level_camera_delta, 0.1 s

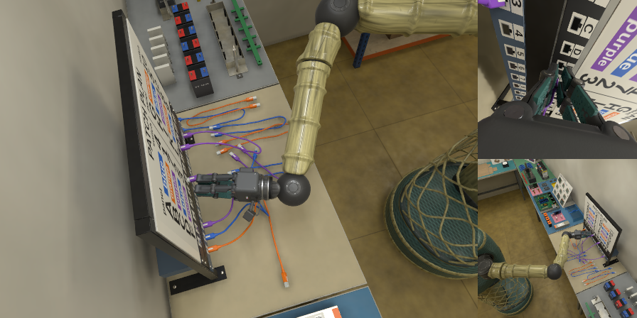R -181 740 314, -100 1 9, -1 -100 1, 10. Base. Camera 1757, -10 88 46, 99 12 0

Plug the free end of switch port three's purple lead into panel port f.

R495500500500499500490 B500500500
